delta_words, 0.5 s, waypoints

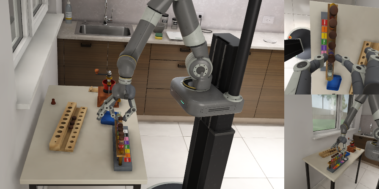R -27 880 1469, -4 99 -15, -99 -6 -10, 19, tips 0 -22 176, 30 105 172, 0 20 178, -30 104 172. Base. Camera 1059, 4 45 89, 100 -9 0

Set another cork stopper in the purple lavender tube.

R down 8 near 7 tipaway 7 tipleft 1 close 15t500503499i500504497m500493498r500505497 B500500500
